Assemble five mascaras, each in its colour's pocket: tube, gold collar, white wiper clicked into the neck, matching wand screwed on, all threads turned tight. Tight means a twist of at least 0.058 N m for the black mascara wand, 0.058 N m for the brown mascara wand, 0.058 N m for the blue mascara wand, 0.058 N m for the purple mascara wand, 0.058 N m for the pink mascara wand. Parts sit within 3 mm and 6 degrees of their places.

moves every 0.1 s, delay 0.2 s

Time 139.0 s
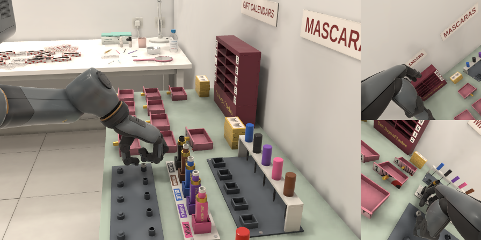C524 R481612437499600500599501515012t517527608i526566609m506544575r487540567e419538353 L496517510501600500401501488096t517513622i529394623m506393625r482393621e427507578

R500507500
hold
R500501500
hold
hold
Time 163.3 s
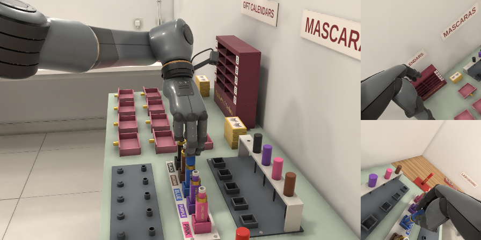C524 R507589414499600500520500402011t517532623i525559625m506561624r486543556e446526369 L496518510501600500401501488096t517513622i529394623m506393625r482393621e426507579

R500499500500479500500t500498500i500502500m500502500
R500500500501465500500t500497500i500504500m500504500
R499500500501454500500m500503500e478477471
R498500500500448500500t500499500i500504500m500501500r500498504
R498500500500446500500r500497506
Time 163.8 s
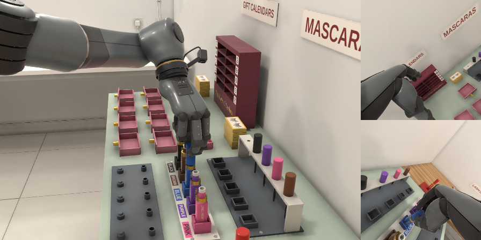C524 R508588414499600500556501417018t517529623i525562625m506565624r486543556e439520360 L496518510501600500401501488096t517513622i529394623m506393625r482393621e426507579

R498500500501446501500r500498507
R498500500501447501500r500499506e471472480
R499500499502446500500m500501500r500500504
R499500499502449500500r500500503e487473493 Le499499501
R500500499502459500500e498474500
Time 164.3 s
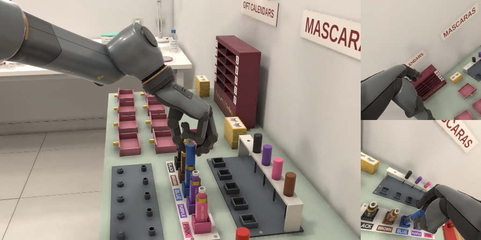C524 R507588414498600498600502502021t517528623i525566625m506565624r487540564e425506349 L496517510501600500401501488096t517513622i529394623m506393625r482393621e426506579

R501498500502469500500
R501499500501474500500e506480505
R500500500501475500500
R501499498500476499500
R500500499500476500500e512494508
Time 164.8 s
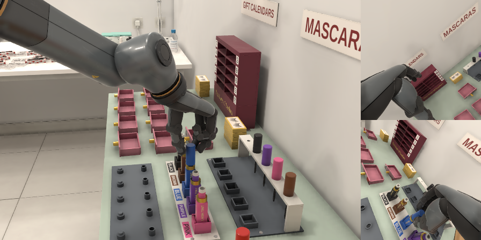C524 R507589413498600499577502564021t517528623i525566625m506566624r487540566e427495350 L496518510501600500401501488096t517513622i529394623m506393625r482393621e426507579

R499500500500475500500
R499499501500474500500
R499501500499469501500
R500500500500461501500e519514512
R500500500500454500500
